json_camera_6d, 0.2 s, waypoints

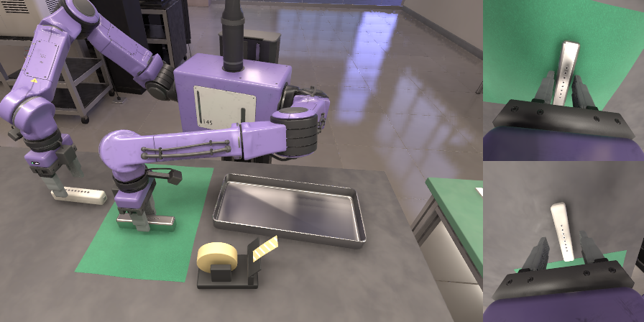R -442 55 700, -1 76 65, 13 -64 75, 60. L -229 139 656, -1 76 65, -8 65 -76, 36. Base. Camera 566, 1 -76 -65
{"right": {"position": [-0.442, 0.055, 0.700], "rotation": [-0.991, -0.094, 0.095, 0.133, -0.644, 0.753], "gripper": 0.060}, "left": {"position": [-0.229, 0.139, 0.656], "rotation": [0.997, 0.063, -0.054, -0.082, 0.647, -0.758], "gripper": 0.036}, "base": [0.000, 0.000, 0.000]}

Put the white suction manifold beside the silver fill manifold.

{"right": {"position": [-0.434, 0.080, 0.720], "rotation": [-0.992, -0.089, 0.092, 0.128, -0.645, 0.754], "gripper": 0.060}, "left": {"position": [-0.213, 0.118, 0.636], "rotation": [0.997, 0.061, -0.055, -0.081, 0.648, -0.758], "gripper": 0.036}, "base": [0.000, 0.000, 0.000]}
